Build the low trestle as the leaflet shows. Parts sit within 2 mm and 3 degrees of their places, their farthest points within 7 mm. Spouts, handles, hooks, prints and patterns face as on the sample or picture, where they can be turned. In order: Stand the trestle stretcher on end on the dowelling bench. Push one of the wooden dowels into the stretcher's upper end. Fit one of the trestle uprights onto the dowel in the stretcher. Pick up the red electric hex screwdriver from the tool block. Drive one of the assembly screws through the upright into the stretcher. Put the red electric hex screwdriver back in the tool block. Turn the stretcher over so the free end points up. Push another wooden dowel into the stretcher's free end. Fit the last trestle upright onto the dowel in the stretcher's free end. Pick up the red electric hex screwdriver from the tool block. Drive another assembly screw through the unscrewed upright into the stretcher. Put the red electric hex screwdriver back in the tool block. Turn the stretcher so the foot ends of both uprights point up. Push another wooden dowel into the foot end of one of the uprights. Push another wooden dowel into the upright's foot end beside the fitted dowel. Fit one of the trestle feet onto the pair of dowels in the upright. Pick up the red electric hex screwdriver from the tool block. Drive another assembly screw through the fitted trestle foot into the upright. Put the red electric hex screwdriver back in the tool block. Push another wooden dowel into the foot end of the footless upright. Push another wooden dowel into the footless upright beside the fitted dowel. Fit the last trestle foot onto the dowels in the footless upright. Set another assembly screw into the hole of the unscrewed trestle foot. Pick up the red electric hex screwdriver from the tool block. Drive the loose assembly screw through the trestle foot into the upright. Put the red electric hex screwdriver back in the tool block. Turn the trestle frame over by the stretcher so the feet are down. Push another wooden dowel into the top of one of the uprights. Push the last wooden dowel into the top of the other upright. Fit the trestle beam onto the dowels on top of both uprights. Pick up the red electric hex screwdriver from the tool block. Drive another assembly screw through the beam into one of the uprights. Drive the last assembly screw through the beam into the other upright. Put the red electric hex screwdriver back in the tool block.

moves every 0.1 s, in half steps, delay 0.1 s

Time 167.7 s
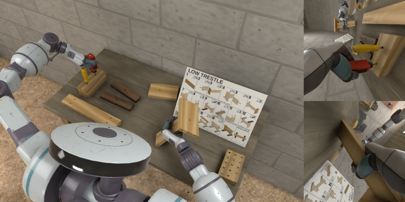C550 R512773444523503597403498524000t523555648i529569652m507545645e579790288 L392759544552567553429498571035t518471653i527416654m503416654e321705431

Lt499500500i496499500m499500500
Lt499500500i498499500m500499500
hold
Lt500502500i500498500m500497500
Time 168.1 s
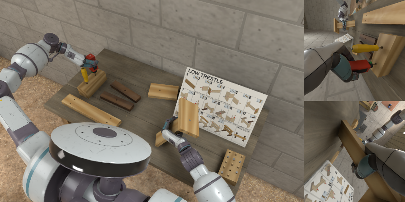C550 R512773445523503597403498523000t523555648i529569652m508545645e579790289 L392759544551567553429498571040t517474653i523413654m503414654e321705431

Lt501506499i501493500m501493500
Lt503509499i502487500m502490500
Lt503506500i505490501
Lt502502500i505496500
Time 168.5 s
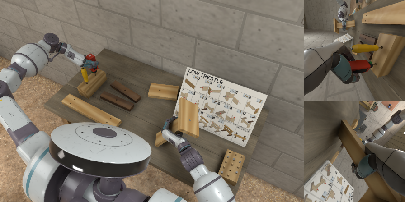C550 R512773444523503597403498523000t523555648i529569652m508545645e579790289 L392759544551567553429498571058t520482653i526402654m505405654e321705431

Lt501499500i504501500m501499500
Lt501498500i502502500
hold
hold
L492484492
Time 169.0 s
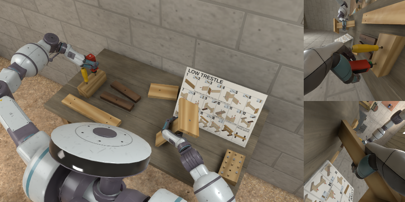C550 R512773444523503597403498523000t523555648i529569652m508545645e579790289 L392759544551567553429498571056t521480653i530403655m506404654e321705431

L482462481
L471438468
L473426459t500502500i500498500m500498500
L502430449499496504500t500506500i500495500m500494500
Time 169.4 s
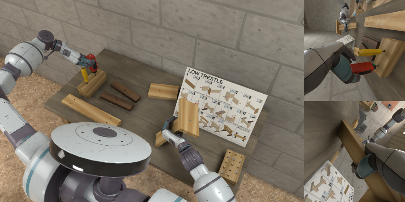C550 R512773445523503597403498523000t523555648i529569652m508545645e579790289 L387747538551567553429497571057t521481653i530403655m506403654e315703424

Rm500495496 L543444440498490510500t500509500i500491500m500491500
L573458437495486513500t501511500i500490500m500490500
L587468439495486513500t501511500i500489500m500489500
L593476440495486513500t500511500i500489500m500489500
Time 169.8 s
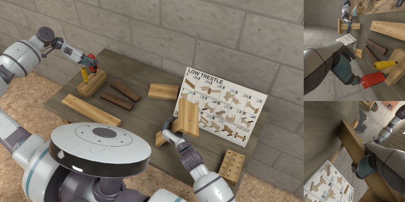C550 R512773444523503597403498523000t523555648i529569652m507545645e579790289 L400738524539573556423492564081t521492653i530391655m505391654e309702417

L593478440495486513500t500511500i500489500m500489500
L591476439495486513500t500511500i500490500m500489500
L591476438495486513500t500511500i500491500m500489500
L593476438495486513500t500510499i500491499m500489500
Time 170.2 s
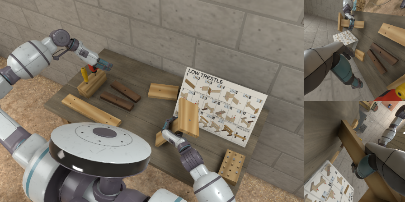C550 R512773444523503597403498523000t523555648i529569652m507545645e579790289 L419733511524578557418485555110t521507653i530377655m505377654e311701419

Re508490500 L593478440495486513500t500507499i500493499e530484538
L592478442495486513500
L595474438496484516500
L595478437494484515500
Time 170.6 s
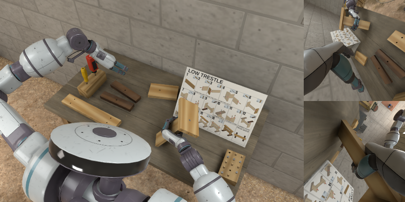C550 R512773444523503597403498523000t523555648i529569652m507545645e579790288 L438728498508582557414477545119t521514652i530372654m505370654e319698429

L593478440495484513500e564476559
L592478442495486513500e574466561
L592476442495486513500
L593478440493484513500
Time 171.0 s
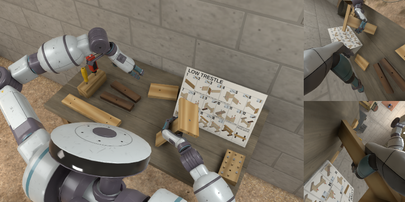C550 R512773445523503597403498523000t523555648i529569652m507545645e579790289 L457723485493584554412469536119t521514652i530372654m505370654e335691442

L592478442493484513500
L592478442493486513500e602456553
L590478441491486512500e611446545
L590478441491484512500
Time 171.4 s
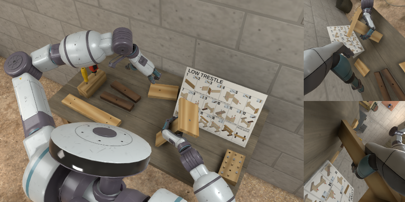C550 R512773445523503597403498523000t523555648i529569652m507545645e579790288 L479717470476585547412461526119t521514652i530372654m505370654e358681454

Rm501494495 L592482442491484512500
L592484442491486512500e619456527
L592490442489486512500e621458519
L593496440489484510500e620470514
